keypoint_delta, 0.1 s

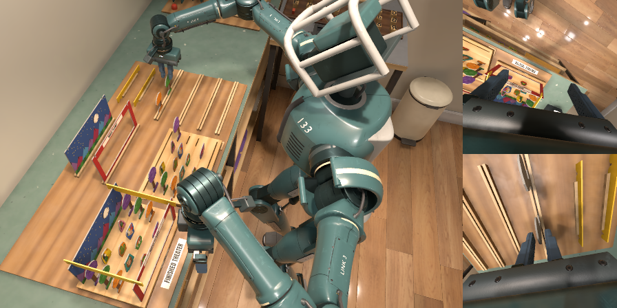R -210 931 1029, 0 100 0, -96 0 26, 19. L -33 718 290, 0 100 0, -1 0 -100, 110. Base. Camera 1046, 3 81 58, 100 -4 0

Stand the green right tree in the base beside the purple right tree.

R500514500 L500500500 B500500500
